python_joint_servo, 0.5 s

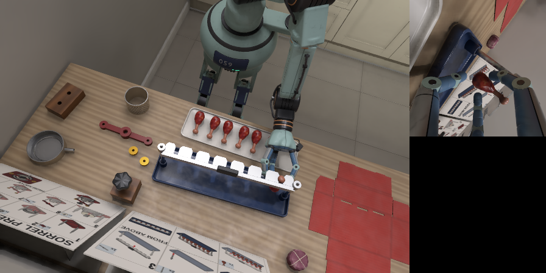R joints -31 43 121 27 -63 -12, 552 243 74, 94 11 -33, 32 10 94, 47, tips 0 -32 146, 27 16 147, -28 16 146. Torso joints 280. Base. Camera 908 40 910, -46 -5 -89, -27 96 9
arm.servo_j([-0.546, 0.742, 2.117, 0.477, -1.108, -0.205])
arm.gripper.move(0.047)
arm.move_thumb(0.000, -0.032, 0.146)
arm.move_index(0.027, 0.016, 0.147)
arm.move_middle(-0.028, 0.016, 0.146)
torso.move(0.280)
base.move(0.000, 0.000, 0.000)

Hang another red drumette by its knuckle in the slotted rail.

arm.servo_j([-0.510, 0.565, 2.205, 0.408, -0.739, -0.167])
arm.gripper.move(0.048)
arm.move_thumb(0.000, -0.031, 0.145)
arm.move_index(0.027, 0.016, 0.146)
arm.move_middle(-0.027, 0.016, 0.147)
